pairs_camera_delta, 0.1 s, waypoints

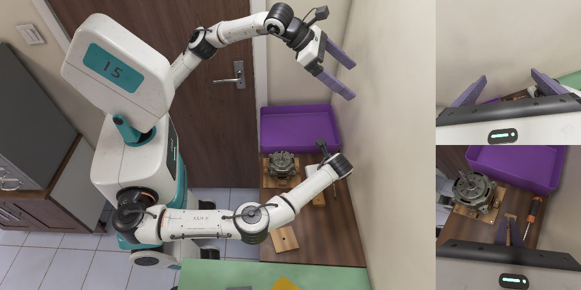R 365 111 1020, 10 20 98, 98 -16 -7, 8. L 364 -183 753, 82 52 25, -30 75 -58, 128. Base. Camera 970, -15 -64 -75

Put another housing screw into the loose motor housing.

R: position x=-46 y=-75 z=+20 rotation rx=-1.7 ry=-6.8 rz=-7.2 grip=-8 | L: position x=+0 y=+0 z=-1 rotation rx=+0.1 ry=+0.1 rz=+0.0 | base forward=+0 left=+0 turn_left=+0.0
